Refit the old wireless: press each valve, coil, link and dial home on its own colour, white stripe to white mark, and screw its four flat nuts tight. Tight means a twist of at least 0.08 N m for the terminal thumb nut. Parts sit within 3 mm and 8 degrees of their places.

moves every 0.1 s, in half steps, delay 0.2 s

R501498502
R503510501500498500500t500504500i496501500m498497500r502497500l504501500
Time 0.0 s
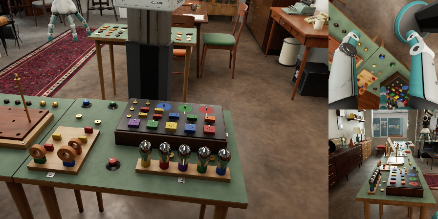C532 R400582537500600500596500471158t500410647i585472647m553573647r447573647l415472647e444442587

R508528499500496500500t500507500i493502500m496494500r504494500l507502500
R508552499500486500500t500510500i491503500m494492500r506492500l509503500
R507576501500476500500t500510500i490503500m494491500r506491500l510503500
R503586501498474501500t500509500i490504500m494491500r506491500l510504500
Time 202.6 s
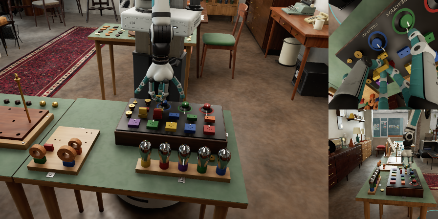C532 R504624470500600500488500401008t500487645i589471645m506509646r494510645l403469642e498467509

hold
R497498503
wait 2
Rm488475480r512477481
hold
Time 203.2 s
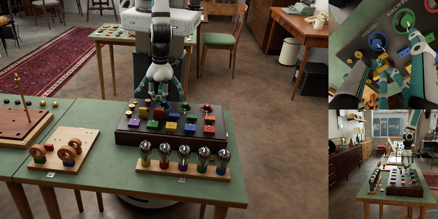C532 R503624470500600500488500401008t500487645i589471645m506509646r494509645l403469642e498467509

hold
R498510501502500499500
R497520499504502500500
R496524500
R498524501
R499520503
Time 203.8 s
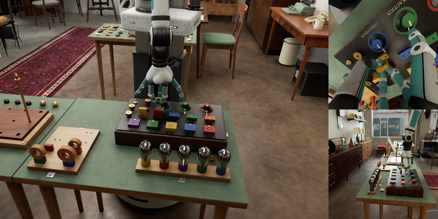C532 R503627470500600502487502401008t500487645i589471645m506509646r494509645l403469642e498470506

R499516503
hold
Rm488474479r511476480
hold
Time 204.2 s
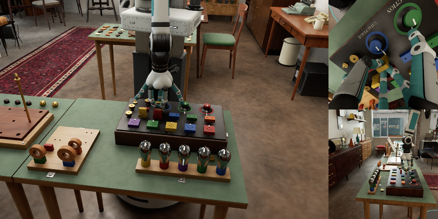C532 R503631470500600502487502401008t500487645i589471645m506509646r494509645l403468642e499473503

hold
R498506501
R499512503
R499514503
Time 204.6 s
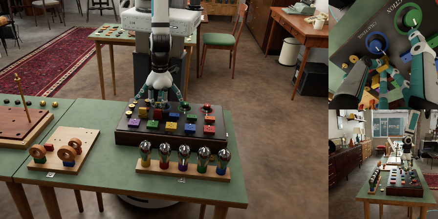C532 R503632470500600502487502401008t500487645i589471645m506509646r494509645l403468642e499473503

R499516503m489474480r510476481
R499520503
R497524503m484477480r515479481
R497528503
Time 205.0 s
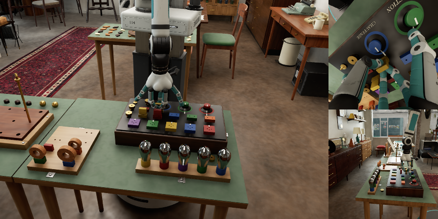C532 R503633470500600502487502401007t500487645i589471645m506509645r494509645l403468642e499474502

R497530503
hold
hold
R497520503
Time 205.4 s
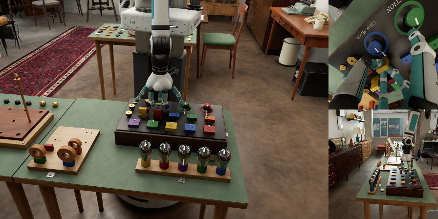C532 R503633470500600501487501401007t500487644i589471645m506509645r494509644l403468642e499475501

R497510503
R496504502
R496500502
R497496503
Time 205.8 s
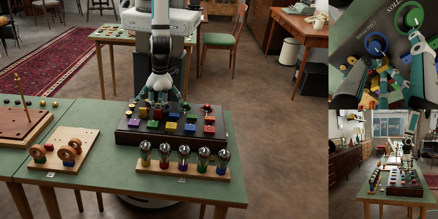C532 R503633470500600502487502401007t500487645i589471645m506509645r494510645l403468642e499474502

R497496503
R496496502
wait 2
R498496501500502500500t500516490m491487491r508488491l499500499
Rt500499500m500499500r500499500l499500500
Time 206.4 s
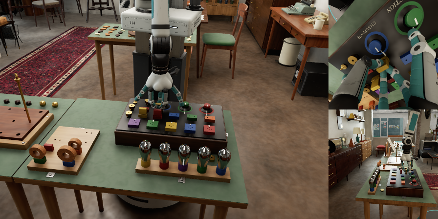C532 R503633470500600502487502401008t500487645i589471645m506510646r494510645l403468642e499474502

Rm500501500r500501500
R497494503500498500500m500501500r500501500
R497480503t500501499m500501499r500501499
R494462501t500500499i502500499m500501499r499501499
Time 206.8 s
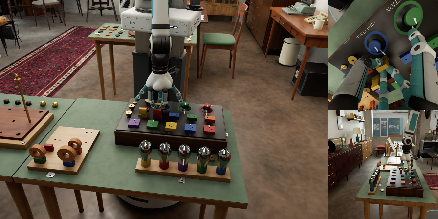C532 R503632470500600502486502401012t500484646i589471645m507511647r493511646l403469642e499473503

R474454492t500496499i503499499m503504499r497504499l499499499
R449458479t500491500i512496493m506507500r494507500l492497494
R423472464t500492501i513496492r494506501l490497492
R404486455i516495490m504505501r496505502l490497492
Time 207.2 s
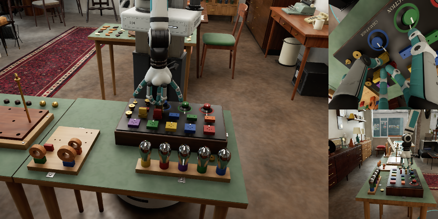C532 R499625468500600502487502401016t500483645i591470644m509513646r492513645l402468641e494468508

R396500452t500499501i512496491m502503501l491497493
R393508451498500501500i510497492r499501501l493498494
R393512451
R393514451i507498494
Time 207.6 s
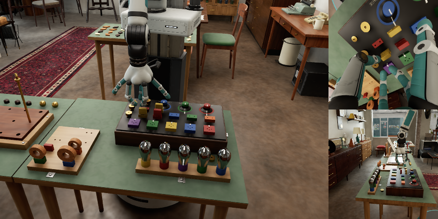C532 R479623458500600502487502401030t500476646i608465634m513519646r487519646l391464632e482471505

R393514451498498501500
R393514451i504499496
R393514451
R393514451i502499498
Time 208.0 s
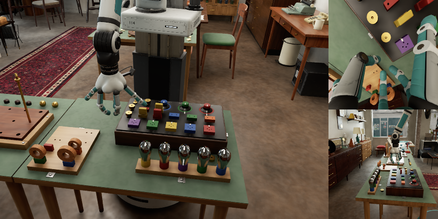C532 R456626447501600501488502401031t500477646i611464630m513519647r486519647l387464629e469480500

R395516450496500502500i502499498
R396518452t500499500
R396522452
R399526453
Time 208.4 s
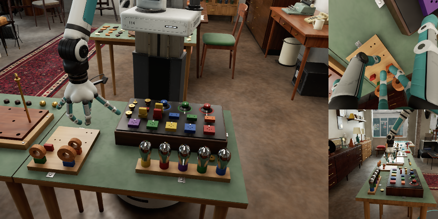C532 R433630436501600501488501401031t500477646i612464630m514519647r486519647l387464629e458492496

R410536459
R426544467
R454550479
R478552490
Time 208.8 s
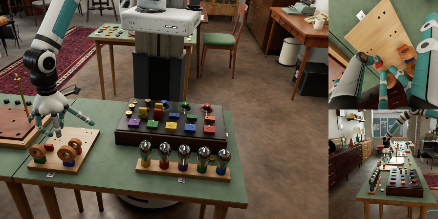C532 R412637426501600501488501401031t500476646i613463629m513519647r486519647l387464629e448510493

R494544496
R500530500
R501514502
hold
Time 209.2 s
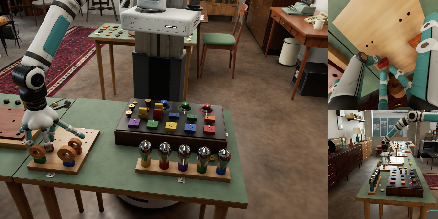C532 R407647423500600500488500401031t500476646i613463629m513519647r486519647l387464629e446520491

hold
hold
hold
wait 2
R503498501
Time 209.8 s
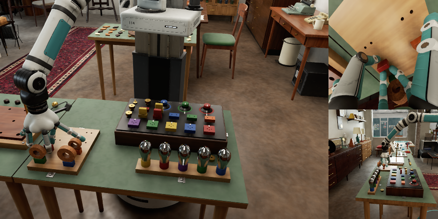C532 R407649423500600500488500401031t500476646i613463629m513519647r486519647l387464629e446521491

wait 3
R500498504t500503500m498497500r502497500
R498498505t500504500m498496500r503496500
Rt500504500m497496500
Rt500504500m497496500r503496500
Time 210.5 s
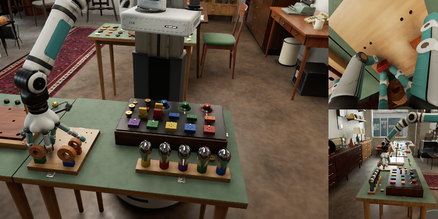C532 R407649424500600500488500401029t500477646i613463629m513518647r487518647l387464629e446520491

Rt500504500m497496500r503496500
Rt500504500m497496500r503496500
Rt500504500m497495500r503495500
Rt500504501m497495500r503495500
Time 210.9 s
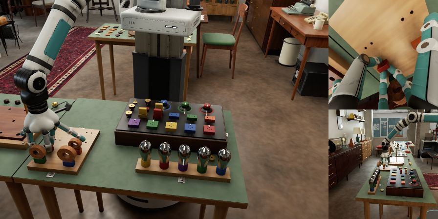C532 R407649424500600500488500401018t500482646i613463629m510514647r490513647l387464629e446520491

Rt500504500m497495499r503495499
R501494502t500506496m496495496r504495496
R502480504t500518487i497501503m490486488r510486488l505501504
R504460505t500529477i494502505m484478480r516478480l506502505
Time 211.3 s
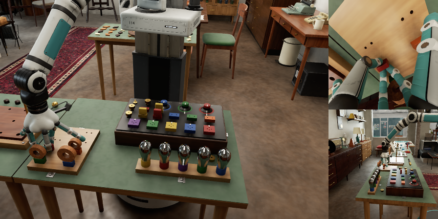C532 R407649424500600500488500401012t500485648i613463629m508511648r492510648l387464629e446520492

R522444515t500530475m483477478r517476478l506502505
R545438528t500529477i494502505m484477480r516477479l506502505
R571442543i494502505l506502505
R589450555i494502505r516476479l506502504
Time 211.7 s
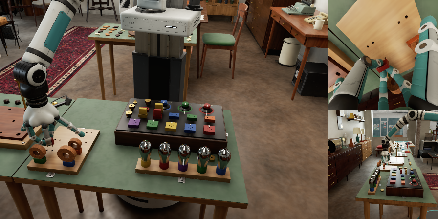C532 R410640426500600500488500401008t500487645i607465634m506510646r494510646l393465634e449507493

R601460561i494502504l506502504
R604468564i495502504m485477479l506502504
R605474565i496501503l507502504
R604476564i495502503l507502504
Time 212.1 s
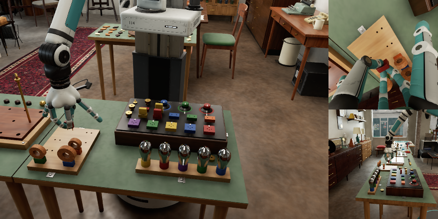C532 R430630437500600499488499401008t500487644i600467639m506510646r494510646l400468639e459487498

R604476564i499500500r515476479l507502504
R602476564i501500499l506502503
R602476564t500528479i499500500
R602478564i496501502
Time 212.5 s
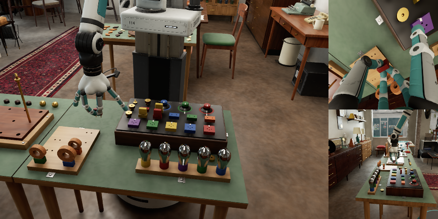C532 R453625451499600500488499401008t500487645i596469642m506510645r494510646l407470643e471475504

R600482563
R593486558i496502502
R581494550i496501502
R566502541
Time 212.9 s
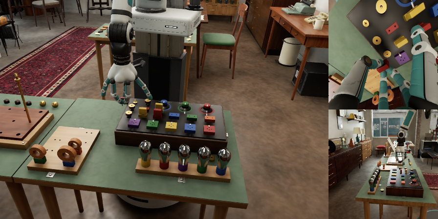C532 R475621464499600500488500401008t500487645i594469643m506510645r494509646l410471645e483466510

R544512531t500528478i497501501
R526518519
R511514510
hold
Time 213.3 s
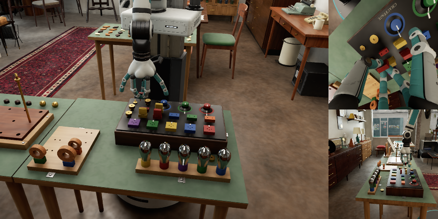C532 R488622472499600500488500401008t500487645i590471645m506510645r494509646l411471645e489466510

hold
hold
hold
Rm486476480r515475479
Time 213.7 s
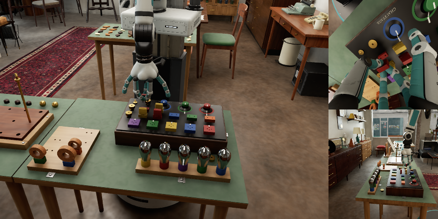C532 R489624472500600500488500401008t500487645i589471645m506510645r494509646l411471645e489466510

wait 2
R496508502500498500500
R496520500503496501500
R497526499
R500524500
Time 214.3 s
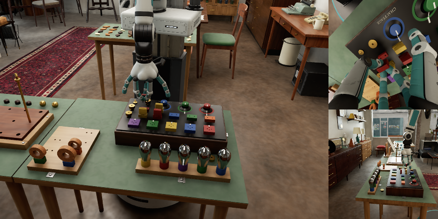C532 R489625472500600500489500401007t500487645i589471645m506509645r494509646l411471645e489468508

R499520503
R499514503
R499508503
hold
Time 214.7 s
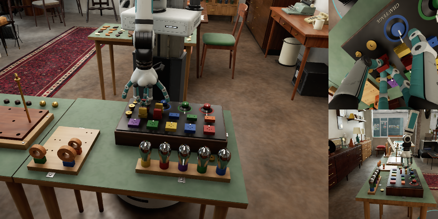C532 R489630472499600501490501401007t500487645i589471645m506509645r494509646l411471645e489472504

Rr514475478
hold
hold
R499504503
R499512503
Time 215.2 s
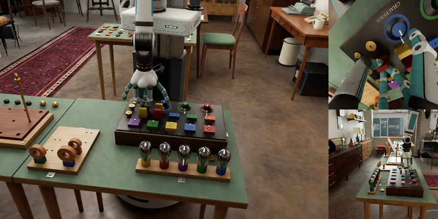C532 R489631472499600501490501401007t500487645i589471645m506509645r494509646l411471645e489472504

R499514503
R499514503
R497518503
R497522503m484477480r516477480
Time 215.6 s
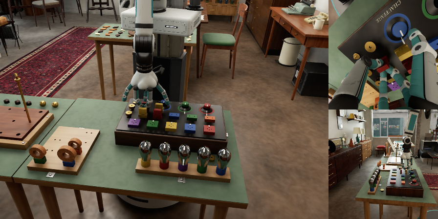C532 R489633472499600501490501401007t500487645i589471645m506509645r494509645l411471645e489473502

R499526503
R499526503
hold
hold
